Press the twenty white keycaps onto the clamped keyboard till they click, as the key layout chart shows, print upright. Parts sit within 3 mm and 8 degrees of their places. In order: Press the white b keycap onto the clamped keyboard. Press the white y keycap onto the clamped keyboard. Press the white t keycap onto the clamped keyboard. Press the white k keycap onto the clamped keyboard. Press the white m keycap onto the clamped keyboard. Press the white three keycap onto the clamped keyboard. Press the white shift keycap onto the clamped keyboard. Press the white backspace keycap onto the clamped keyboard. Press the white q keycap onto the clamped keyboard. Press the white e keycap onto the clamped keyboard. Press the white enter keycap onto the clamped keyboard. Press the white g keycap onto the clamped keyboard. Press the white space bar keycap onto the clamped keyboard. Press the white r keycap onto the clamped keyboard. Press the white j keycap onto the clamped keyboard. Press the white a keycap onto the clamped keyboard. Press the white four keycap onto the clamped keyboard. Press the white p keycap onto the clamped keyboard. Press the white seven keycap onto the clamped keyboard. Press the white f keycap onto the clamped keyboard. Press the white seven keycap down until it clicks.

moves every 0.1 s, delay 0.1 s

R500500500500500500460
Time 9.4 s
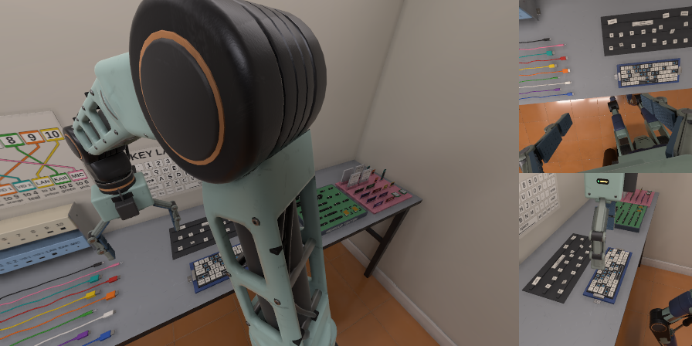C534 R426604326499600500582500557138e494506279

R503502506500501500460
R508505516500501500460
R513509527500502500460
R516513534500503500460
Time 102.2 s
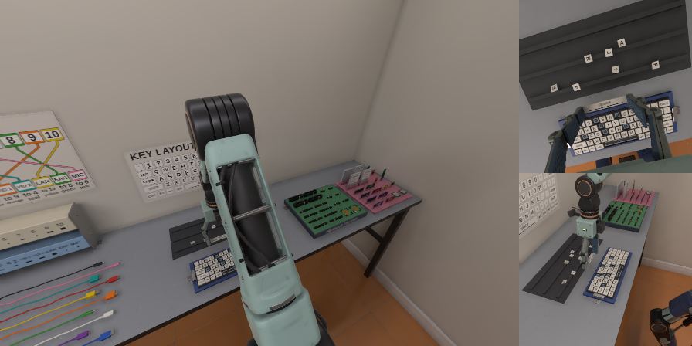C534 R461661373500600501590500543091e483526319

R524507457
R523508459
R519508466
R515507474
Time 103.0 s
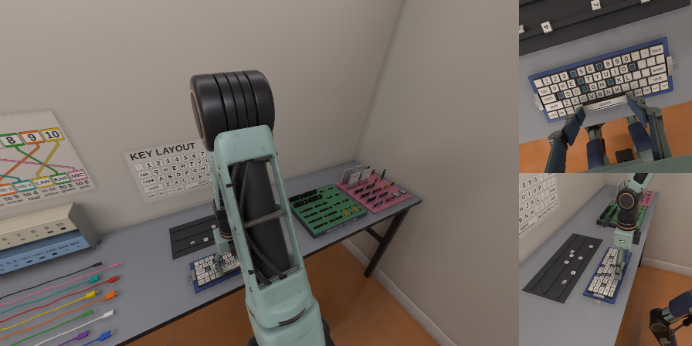C534 R475665348500600500590500543091e489518310

R499505500
R499509500
R499508500
R500503500500500501510
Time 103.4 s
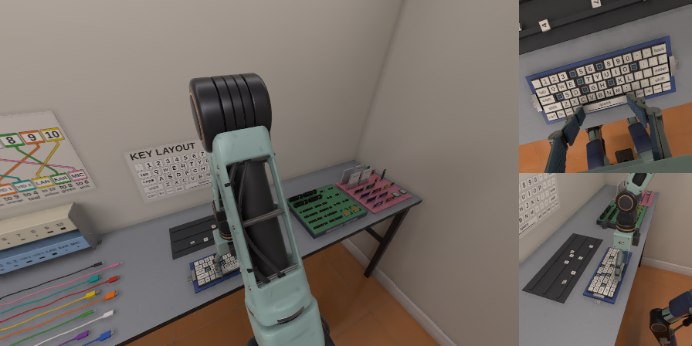C534 R475668348501600500590500543091e488519312

R500501500500500501506
hold
hold
R500499501
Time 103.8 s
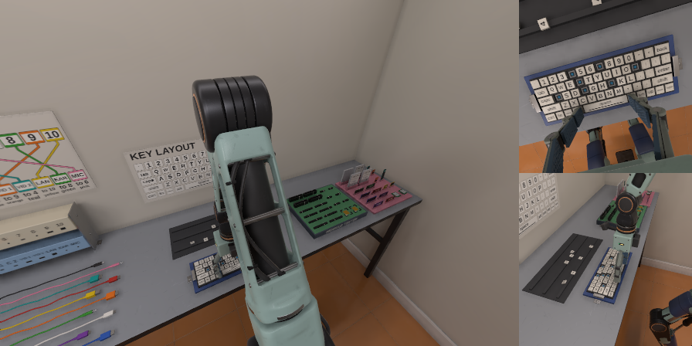C534 R475668348500600500590500543098e488520313

R500494502
R499489503
R499492502
hold
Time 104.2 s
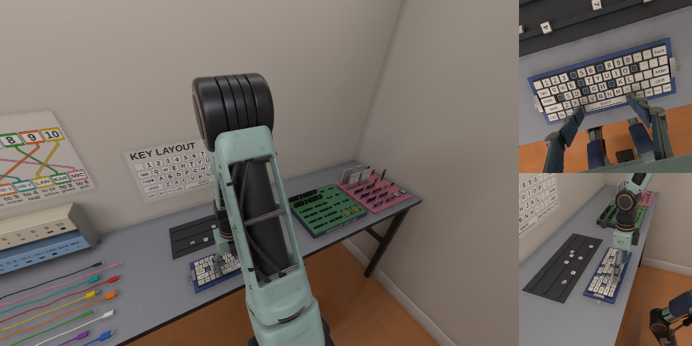C534 R474666349500600500590500543097e489518311

R500500500
R500500500500500499460
R500500500500500500460
R500500499500500500460
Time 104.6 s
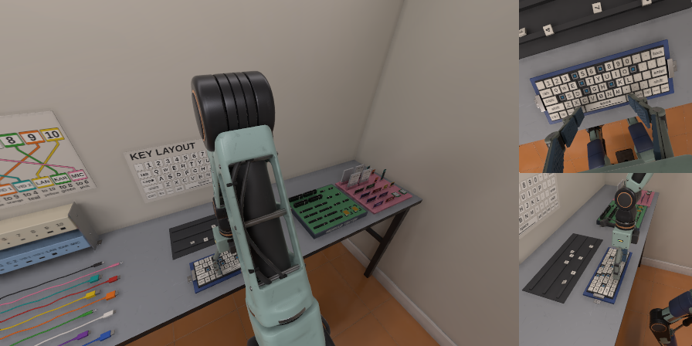C534 R474665349500600500590500543096e489518311

R500500500500500500460
R500500500500500500460
R500500500500500500460
R500500500500500500471
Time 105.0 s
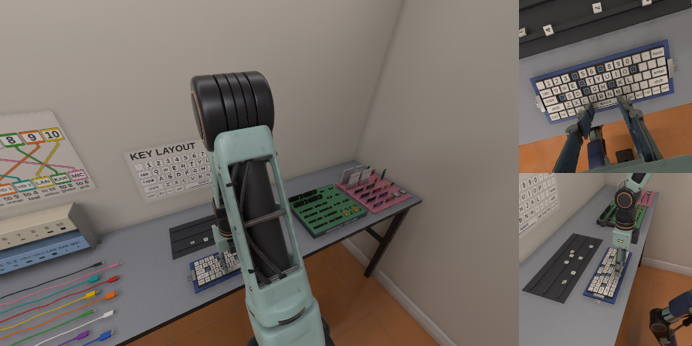C534 R474665349500600500590500543045e489518311

hold
hold
hold
R500501499
R500508499
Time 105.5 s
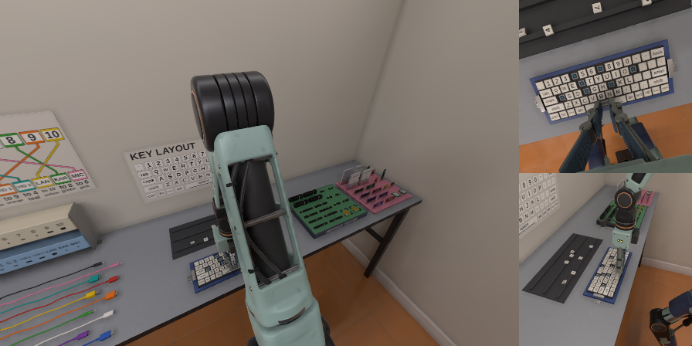C534 R474665349500600500590500543016e489518311

R500515499
R500511500
hold
hold
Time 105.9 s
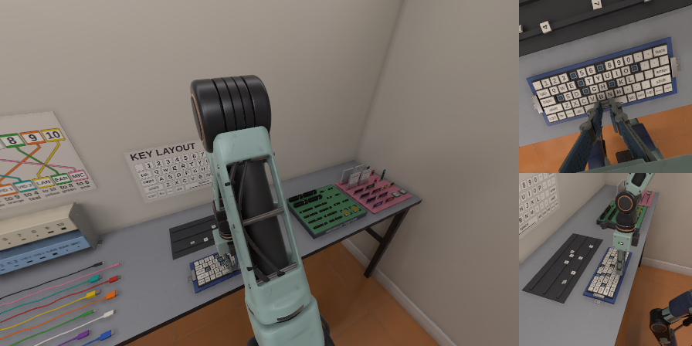C534 R474668349500600500590500543016e488520313

R500500501
R499492503500500500509
R493487512
R486486523
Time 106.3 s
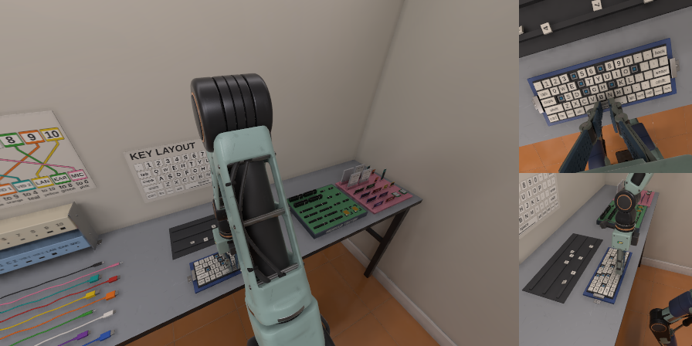C534 R474666349500600500590500543016e489519311

R480489535
R477491541
R475492543500499500500
R474494544
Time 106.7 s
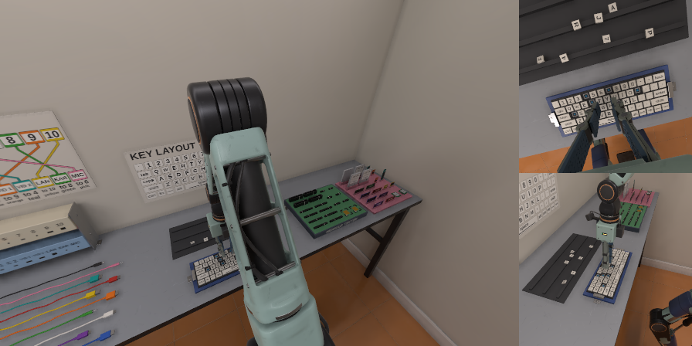C534 R466661363500600500590500543025e486521314

R474498543
R474501543
R474504543
R475506542
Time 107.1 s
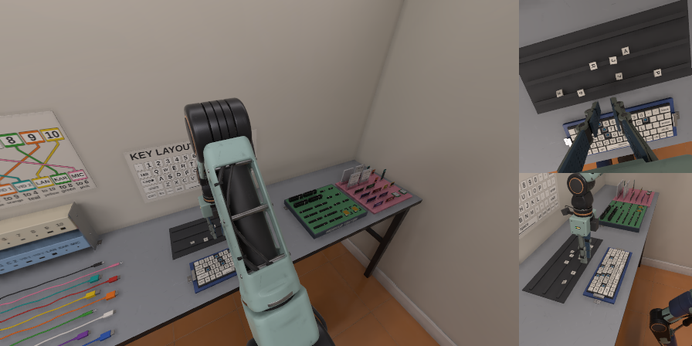C534 R455659382500600499590500544025e481531323

R480507535501499500500
R486507525
R492504514
hold
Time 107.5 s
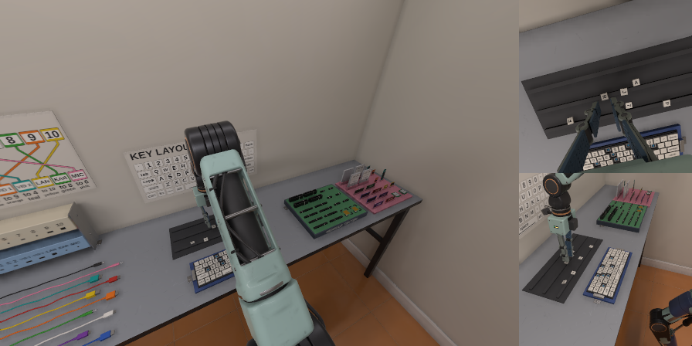C534 R446662397501600499590500545025e476543332

hold
hold
R501508500
R501515500
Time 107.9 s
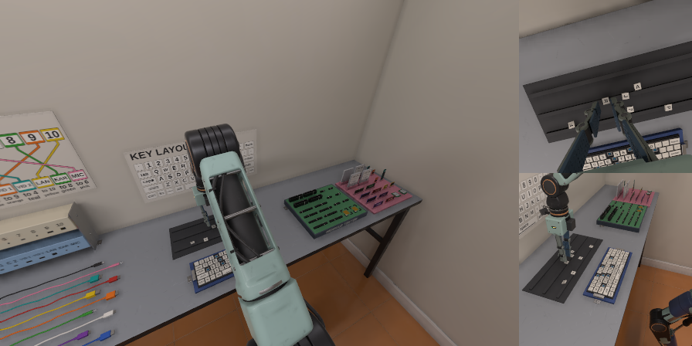C534 R445662398500600500590500545025e475543332

R501516500
R500511501
R500506500
hold
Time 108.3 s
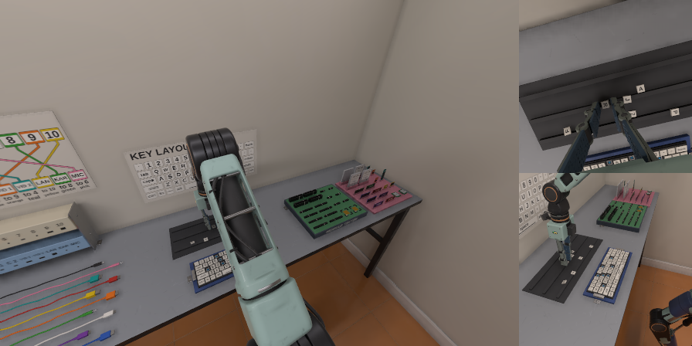C534 R445668398500600500590500545025e475547334

R500501500500500500486
hold
hold
hold
